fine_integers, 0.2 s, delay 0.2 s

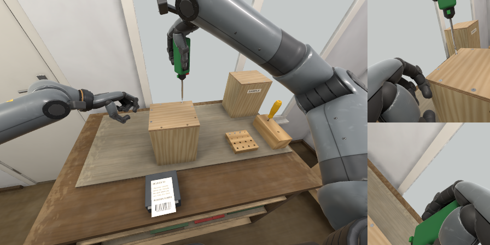R 600 -56 413, 2 0 -100, 96 29 2, 35, tips 6 20 122, 25 69 124, 6 74 124, -15 76 121. L 539 125 253, -2 -46 -89, -82 52 -25, 8, tips 17 -30 107, 25 -64 109, 6 -44 75, -13 -40 66. Base. Head -8 43. Camera 132 -11 573, 73 -10 -68, -14 -99 0
60034,-5607,41293,18593,25118,147,3464,645,2010,12221,2550,6853,12404,560,7396,12439,-1519,7604,12090,53887,12509,25310,12960,-25266,6048,761,1721,-2951,10735,2547,-6357,10884,560,-4367,7450,-1310,-4011,6635,0,0,0,-1367,7486

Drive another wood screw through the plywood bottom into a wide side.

59991,-5579,41071,18633,25182,180,2014,1812,6721,10214,2392,4420,11465,560,5892,12018,-1416,6866,11975,53927,12533,25302,12961,-25264,6048,775,1723,-2882,10786,2551,-6374,10872,560,-4350,7428,-1335,-4042,6577,-2,-2,1,-1367,7484
